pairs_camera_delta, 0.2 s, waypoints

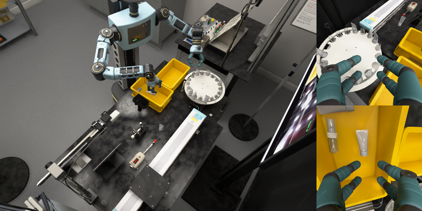R -18 -123 1500, 20 41 89, 56 -79 25, 32, tips 19 -24 131, 19 24 131, -19 24 131, -19 -24 131. L 261 -285 1481, -2 97 22, -100 0 -7, 30, tips 19 23 131, 19 -24 131, -19 -23 131, -19 24 131. Base. Camera 2110, 5 -53 -85

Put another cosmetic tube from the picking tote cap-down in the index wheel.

R: position x=-1 y=+19 z=+29 rotation rx=+0.0 ry=+1.3 rz=+2.8 grip=+1 thumb thumb_x=+0 thumb_y=+0 thumb_z=+0 index index_x=+0 index_y=+0 index_z=+1 middle middle_x=+0 middle_y=+0 middle_z=+1 ring ring_x=+0 ring_y=+0 ring_z=+0 | L: position x=+0 y=+0 z=+0 grip=-1 thumb thumb_x=+0 thumb_y=+0 thumb_z=+0 index index_x=+0 index_y=+0 index_z=+0 middle middle_x=+0 middle_y=+0 middle_z=+0 ring ring_x=+0 ring_y=+1 ring_z=+0 | base forward=+0 left=+0 turn_left=+0.0
